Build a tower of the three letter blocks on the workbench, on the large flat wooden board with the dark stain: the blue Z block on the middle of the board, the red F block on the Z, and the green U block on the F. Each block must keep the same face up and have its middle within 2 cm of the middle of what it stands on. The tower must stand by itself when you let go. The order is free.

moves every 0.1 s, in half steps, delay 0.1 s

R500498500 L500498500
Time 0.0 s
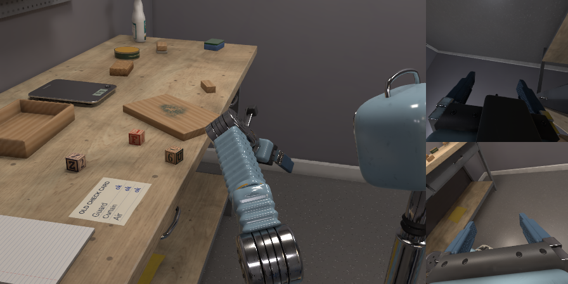C525 R666632478466554577594516531094e631619379 L543633505555562556421516560094e527621398

R500494500 L500494500
R500482500e500484500 L500482500e500484500
R501466498e500468500 L501466498e500468500
R501452498e500454500 L501452498e500454500
R501442498e502452501 L500442500e499452502
R500442500e501452503 L500442500e499452504
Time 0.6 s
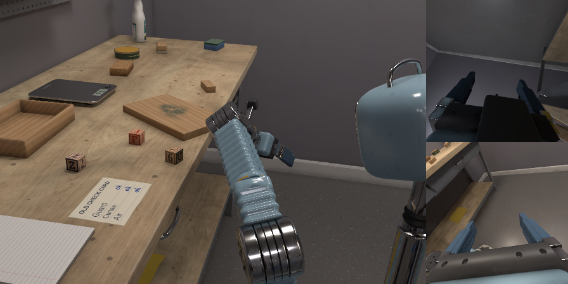C525 R667625478466554577594516531094e631612379 L543626505555562556421516560094e527613398

R500446500e502454501 L498446499e499452502
R500450500e500454500 L498450499e500454500
R500452500e500454500 L500452500e500454500
R500454500e498454499 L500452500e500454500
R500454500e500454500 L501454498e501454498
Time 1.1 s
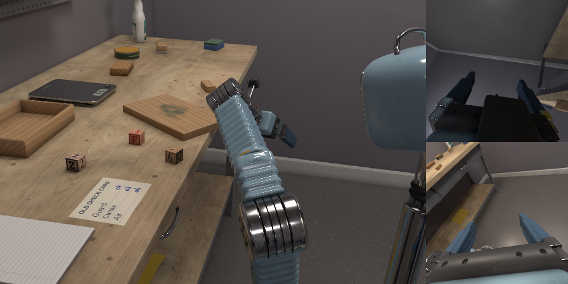C525 R667613478466554577594516531094e631600380 L543614505555562556421516560094e527602398

R501452498e500454500 L501452498e500454500
R499456497e499454497 L500456500e501454498
R500468500e497458497 L500468500e501458496
R500484500 L500484500
hold
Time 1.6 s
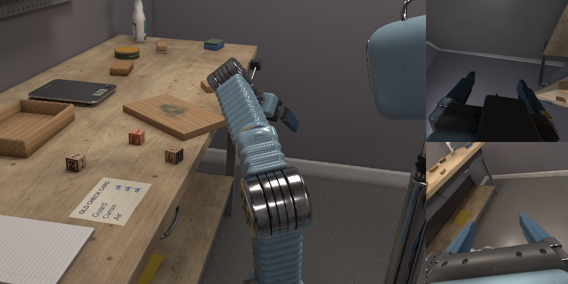C525 R666604478466554577594516531094e631592379 L543605505555562556421516559094e527593398

hold
hold
hold
L496496499
L481492492501502503500
L463486484502502507500
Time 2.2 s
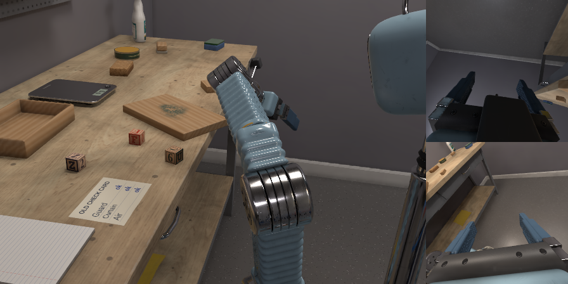C525 R667604478466554577594516531094e631591379 L542604505555562556421516560094e527592398

L442482478505506516500
L430478474509512526500
L434482477509516532500
L443484480510516536500
L448486484509514538500
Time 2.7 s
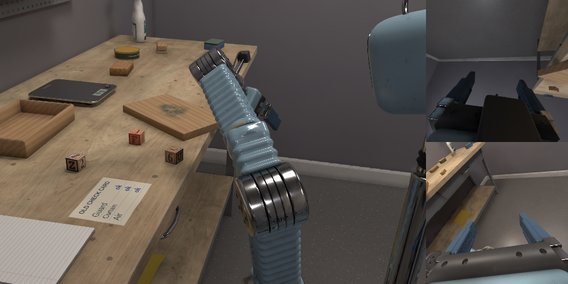C525 R667604478466554577594516531094e631591379 L528601500547568555425498566094e525592398

L449486482509512538500
L448486484507512538500
L449486482507512540496
L448484484505512539500
L447484482505512539494
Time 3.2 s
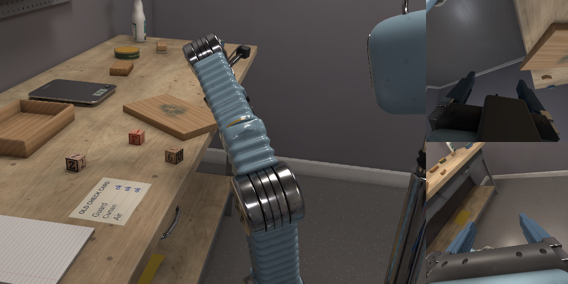C525 R667604478466554577594516531094e631591379 L516598495529577556438470573094e524592399

L443486482505512539500
L441488480503512539500
L439488479500510540497
L438488479500510540495
L436490478498510541500
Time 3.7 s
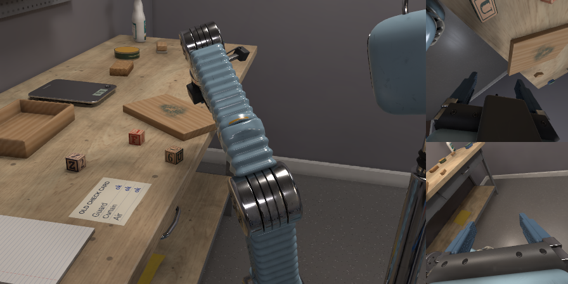C525 R667604478466554577594516531094e631591379 L501595491509582556459452577083e523593398

L432492477496510541500
L428494476492510539500
L425496473488510538495
L423500472486510538500
L420504469482512536500
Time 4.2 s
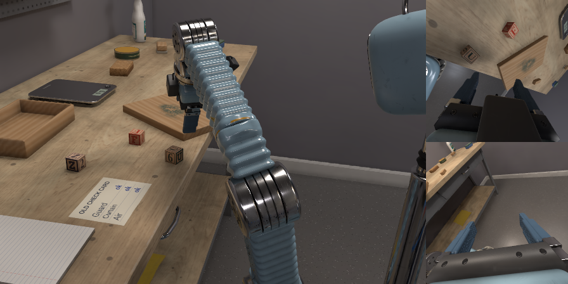C525 R667604478466554577594516531094e631591379 L484594485486585551484447583078e522593399

L420508469479512533500
L418512466476514530495
L420516467473514527500
L422518468470516524500
L424520468469516520500
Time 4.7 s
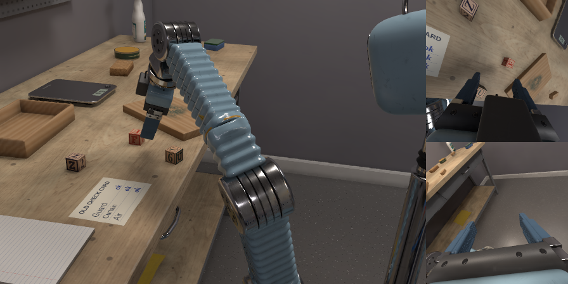C525 R666604478466554577594516531094e631591379 L464597477469587538506462592073e519592402

R500498500 L427522467467518517496
L427522467468520515500
L427522467469522513500
L420524467472520510500
L418526466475518507500
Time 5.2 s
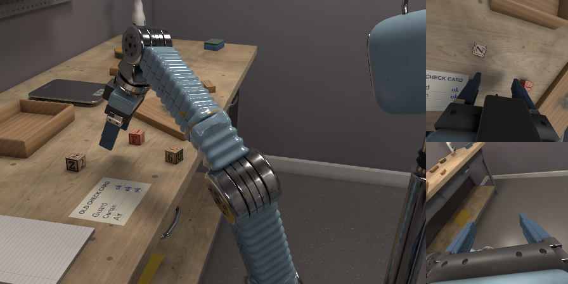C525 R666604478465554577594516531094e631591379 L446603469463591520526489596069e513592408

L429522472484512505500
L450514480491506503500
L474504488
hold
hold
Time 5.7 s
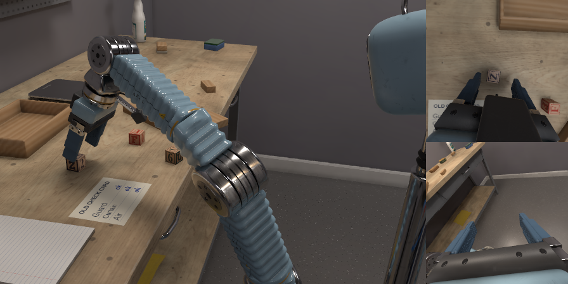C525 R666604478466554577594516531094e631591379 L433607463462592513533500594069e510592412

L500498500
L500498500e495502494
hold
hold
hold
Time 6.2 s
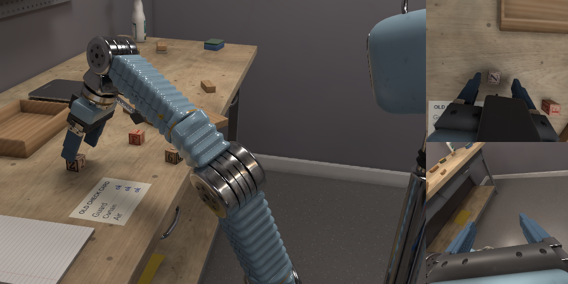C525 R666604478466554577594516531094e631591379 L433607463462591513533500594069e510592412

hold
hold
L502494501
hold
hold
L503496499
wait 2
L500506492502498501497
L500516487502498501491
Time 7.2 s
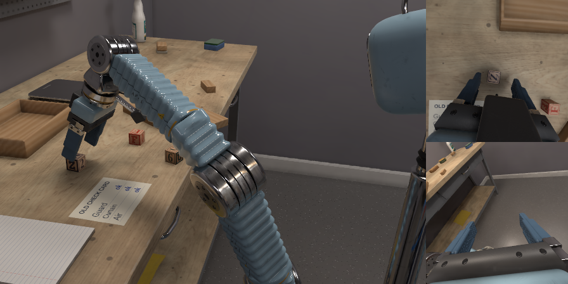C525 R666604478466554577594516531094e631591379 L433607463462591513533500594069e510592412

L493528487500498500500
L491532495500498500494
L490528499500498500500
L494518500
L497508501
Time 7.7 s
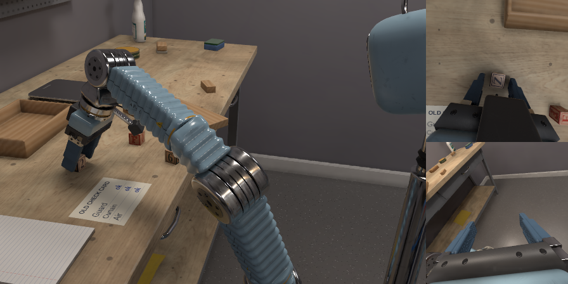C525 R666604478466554577594516531094e631591379 L431614462461591513531500595054e510593408

L500502500
hold
hold
hold
L502496501500500500463
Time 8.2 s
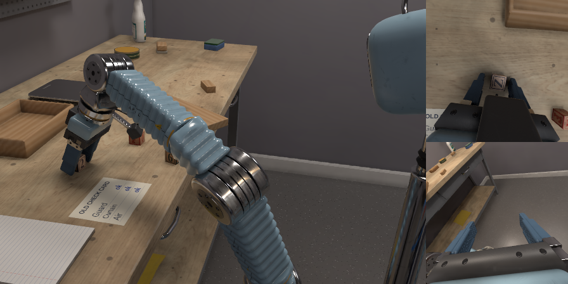C525 R666604478466554577594516531094e631591379 L431615462461591513531500595054e510593408

hold
hold
hold
L500494500
L502476501
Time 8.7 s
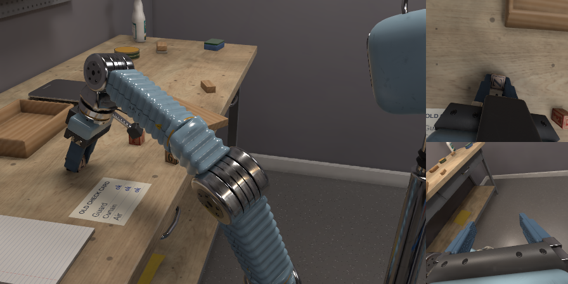C525 R666604478466554577594516531094e631591379 L431615462461591513531500595029e510593408

L503456505
L512438521500504500500
L523436541500512500500
L542450567500524500500
L555472586500534500500
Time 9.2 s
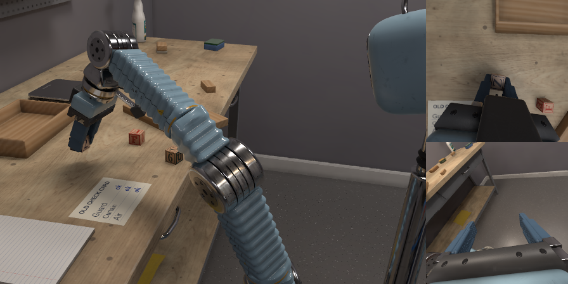C525 R666604478466554577594516531094e631591379 L434604467462591515536500593029e509592414

L562488599500538500500
L564494604500542500500
L566496606500542500500
L566496604500542500500
L566496604500542500500
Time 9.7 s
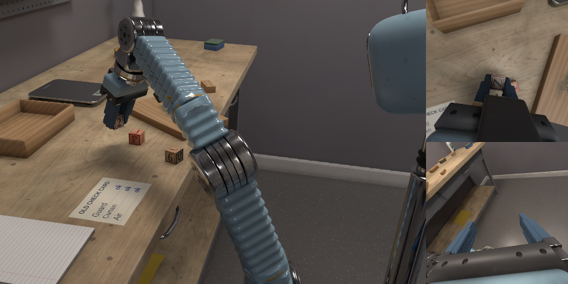C525 R666604478466554577594516531094e631591379 L449601492469591526564500577029e508591422

L567496602502542501500
L565496600502538501500
L560496592503534499500
L548496574501522498500
L533496550500512500500
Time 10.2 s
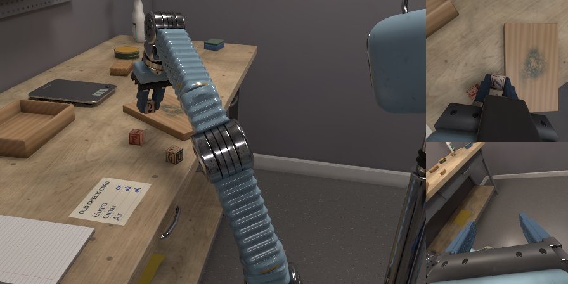C525 R666604478466554577594516531094e631591379 L464601516479591534585500553029e507591435

L517496526
hold
hold
hold
hold
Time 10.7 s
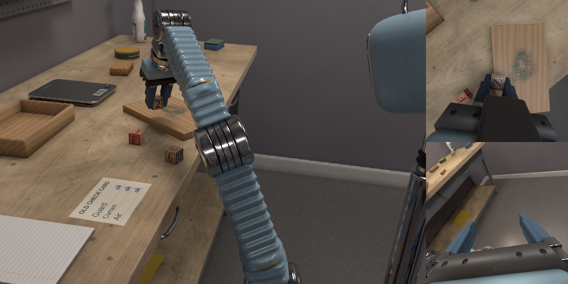C525 R666604478466554577594516531094e631591379 L467601521479591535587500550029e508591440

hold
L501496496
hold
L501496496
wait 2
L507498511
L517502526
L531506547
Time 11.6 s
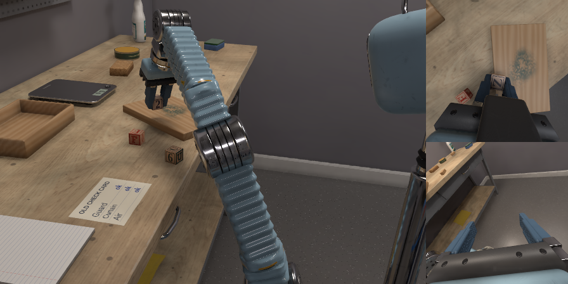C525 R666604478466554577594516531094e631591379 L467601522479591535586500550029e508591442

L540508559503500499500
L541510563
L535512555
L526520537
L515526519
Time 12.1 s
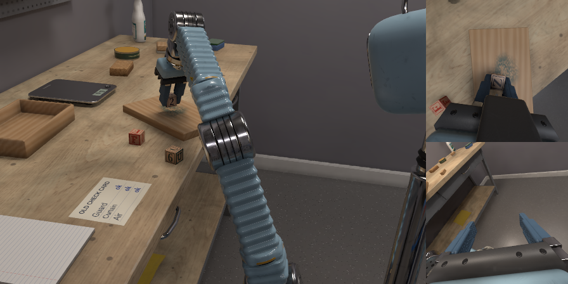C525 R666604478466554577594516531094e631591379 L475604535480591535586499550029e510592450

L506524506
L502516501500500500525
hold
hold
hold
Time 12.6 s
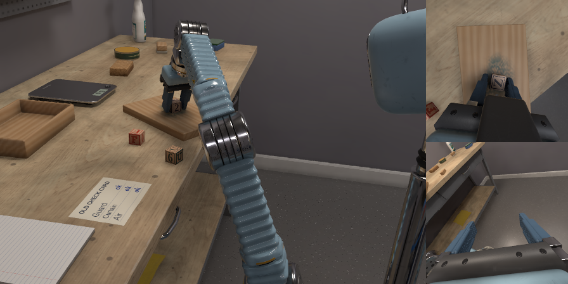C525 R666604478466554577594516531094e631591379 L477609537480591535586500550053e510591448

hold
hold
L503478490
L502462480
L492452458502504501500
L481458440502510501503
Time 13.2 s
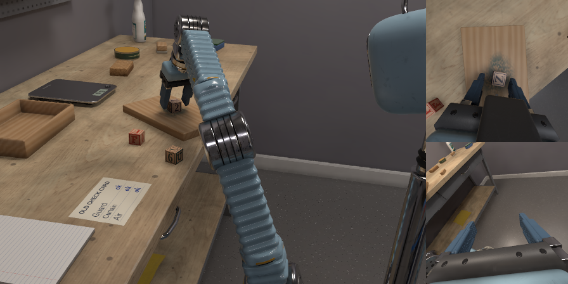C525 R666604478466554577594516531094e631591379 L477605535480591535586500550054e510591449

L471472430502522501500
L469486432504534501503
L468496434504540499500
L468500434504540499503
L470504436504540501500
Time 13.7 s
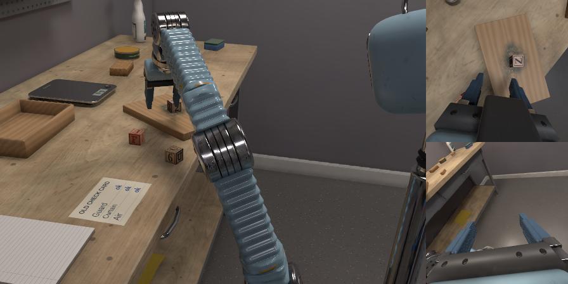C525 R666604478466554577594516531094e631591379 L469601518490590543597498525062e507591433

L470506436506540502503
L472508435506540502500e482510450
L472510435506540502500e480512456
L471512437504540501500e480514464
L470512436504538501503
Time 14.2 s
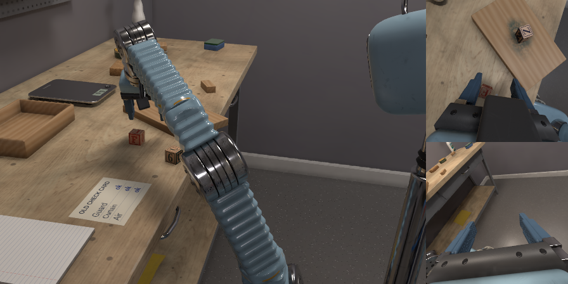C525 R666604478466554577594516531094e631591379 L463604504503588548600500494065e504592423

L473508444502528501500
L479506454502516501500
L489502474
hold
hold
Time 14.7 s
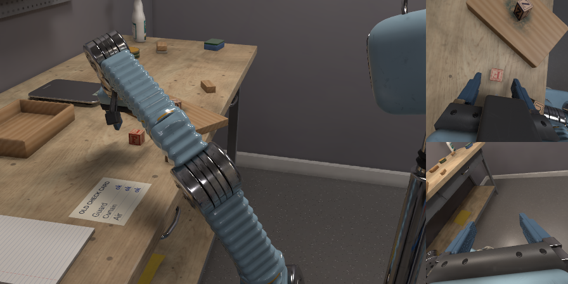C525 R666604478466554577594516531094e631591379 L457606493511587548597500478068e501595417

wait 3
L502496501
hold
hold
L502498501
hold
hold
L501508503500502500491
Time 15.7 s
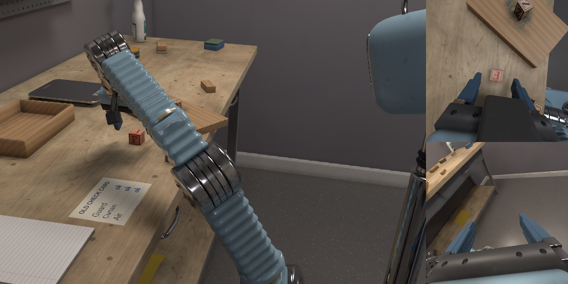C525 R666604478466554577594516531094e631591379 L458606494511587548598500478068e501595417

L504520508498502499486
L505530512498502499500
L504532514500502500500
L503526509
L503516505
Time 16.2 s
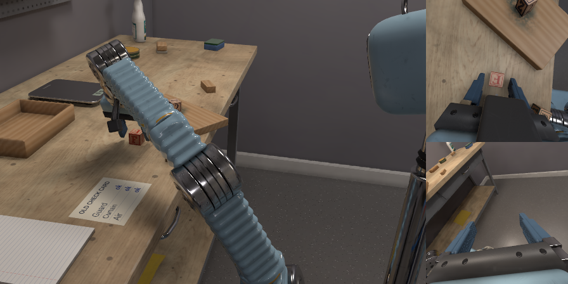C525 R666604478466554577594516531094e631591379 L458613496512587547597500476054e501595415

L501506503
hold
hold
hold
L503498499500500500463
hold
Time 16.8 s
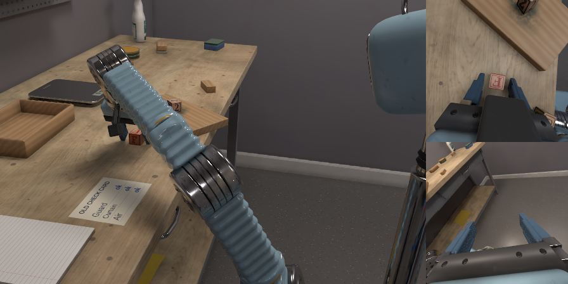C525 R666604478466554577594516531094e631591379 L458614497512587548597500476054e500595415

hold
hold
hold
hold
L502486501
L503470503499500502500
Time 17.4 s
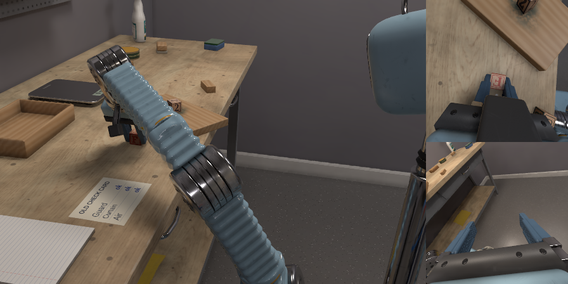C525 R666604478466554577594516531094e631591379 L458614497512587548597500476029e501595415

L507456511499494502500
L511452520500486500500
L512456529500476500500
L513464531500468500500
L515472532500464500500
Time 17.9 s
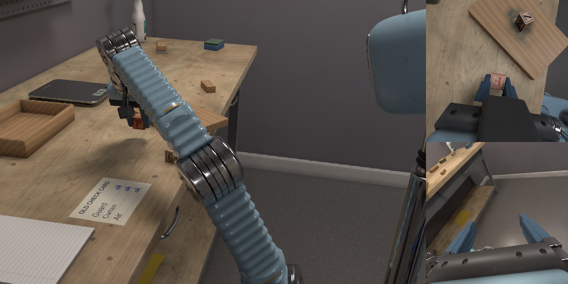C525 R666604478466554577594516531094e631591379 L460604502505588548600500490029e503593422

L515478532502464501500
L515480534502464501500
L513482533500462500500
L515482534500462500500
L515482532500464500500
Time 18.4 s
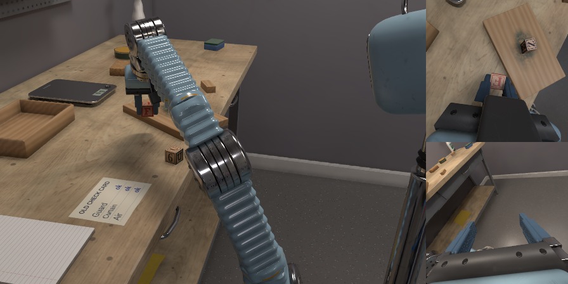C525 R666604478466554577594516531094e631591379 L464600510490588547598500522029e506591426

L515482532501464503500
L515482532502464501500
L515484532500468500500
L516484530500476500500
L511486524500486500500
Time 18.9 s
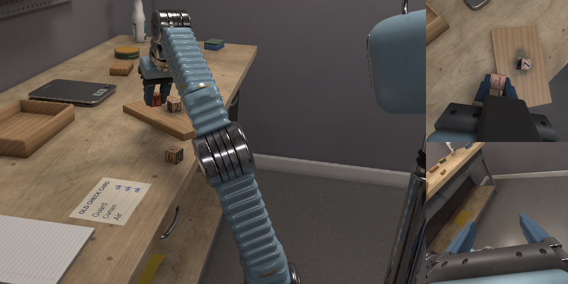C525 R666604478466554577594516531094e631591379 L467597517477587543589500546029e508590431

hold
hold
hold
hold
hold
L509498511
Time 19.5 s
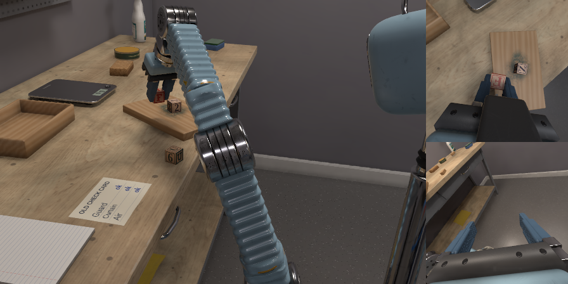C525 R666604478466554577594516531094e631591379 L468596520476587542587500550029e508590435

L516498528
L528498551499498502500
L533498563
L536498566502500501500
L530502558
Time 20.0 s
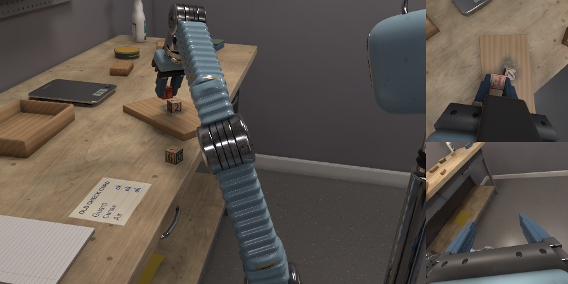C525 R666604478466554577594516531094e631591379 L473596530475587541586501551029e509591443

L521514540
L512524523
L506522508
L502514501500498500525
hold
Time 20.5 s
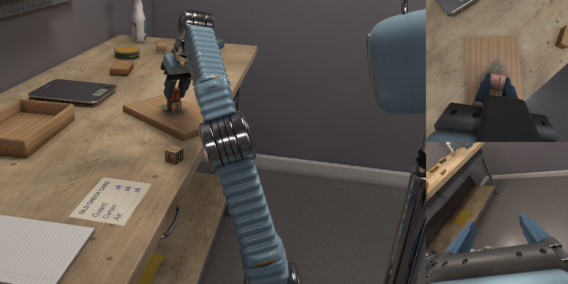C525 R666604478466554577594516531094e631591379 L477601538475587542586500550029e510591448

L501500498500500500500
hold
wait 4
L499496496
hold
hold
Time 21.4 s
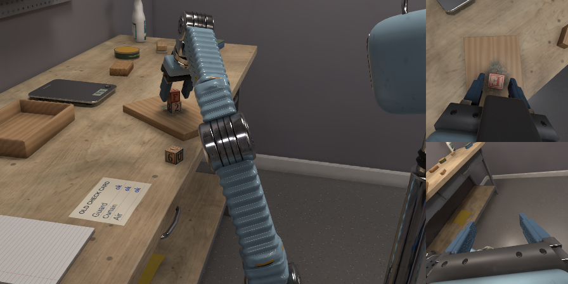C525 R666604478466554577594516531094e631591379 L477601538475587542586500550054e510591447

hold
L512494481
L523492459
L538486430502496501500
L546486412502490501504
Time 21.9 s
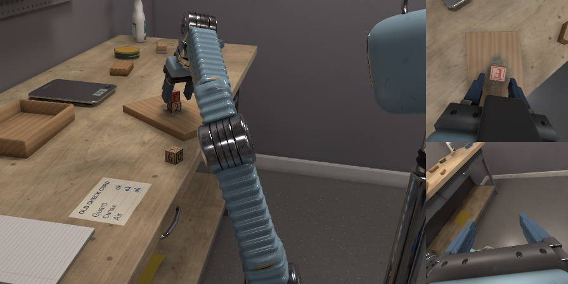C525 R666604478466554577594516531094e631591379 L480601531474587542586500551054e509590439

L543490394502480501500
L532496384500470500503
L514504379500466500500
L502512377502464501503
L494516377502464501500
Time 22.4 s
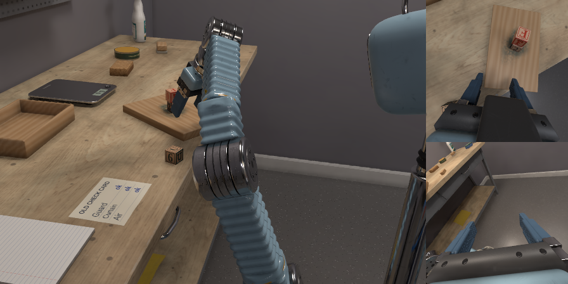C525 R666604478466554577594516531094e631591379 L487601504464586537572500569064e509592413

L492516376499462502503
L493516381500464500500
L493514387500468500500
L494510410500480500500e511524438
L498506439498490499500
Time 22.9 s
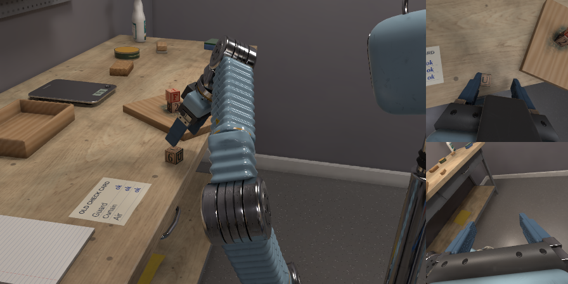C525 R666604478466554577594516531094e631591379 L485605477454584528551499586067e513598393

L499504468498496499500
L500500487
hold
hold
hold
hold
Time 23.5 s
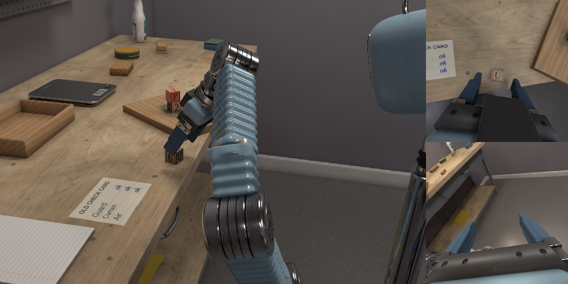C525 R666604478466554577594516531094e631591379 L485606472454585527550500587067e513599390

hold
L499500502
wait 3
L497508501500498500491
L494520505500498500487
L489530507500496500500
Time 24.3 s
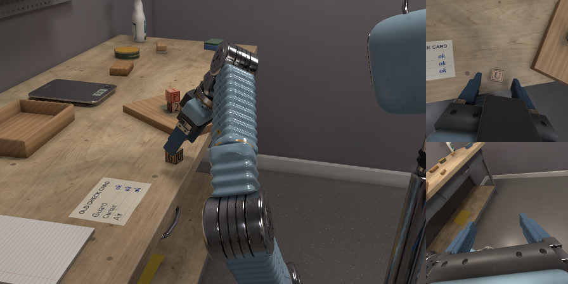C525 R666604478466554577594516531094e631591379 L485607473454585526549500587058e513599390

L489532507
L490526505
L495516503
L497506501
hold
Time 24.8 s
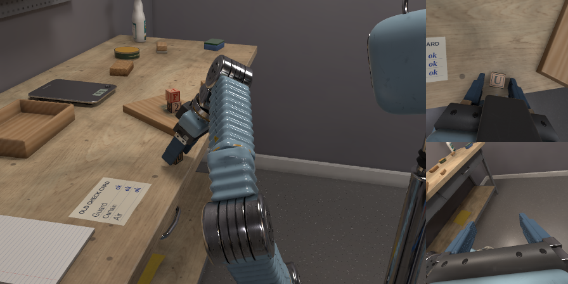C525 R666604478466554577594516531094e631591379 L482614474454585526548500588054e513600388

hold
hold
L500498500500500500463
hold
hold
hold
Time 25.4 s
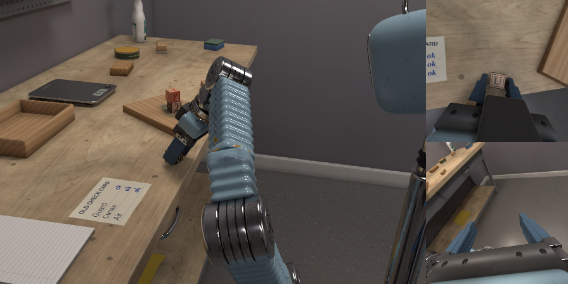C525 R666604478466554577594516531094e631591379 L482614474454585526548500588030e513600388

hold
hold
L500490500
L499474502
L498456514499502502500
L497442537499508502500
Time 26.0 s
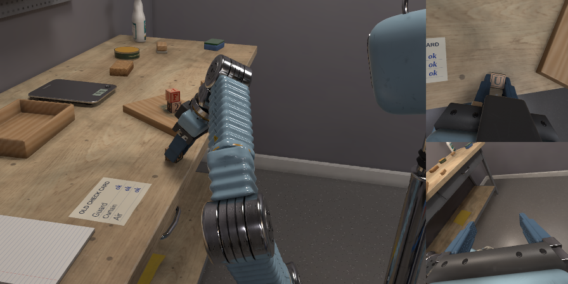C525 R666604478466554577594516531094e631591379 L482611475454585526548500588029e513599391

L496440560499518502500
L495448576500528500500
L492456586500534500500
L494462588500538500500
L493462590501538503500
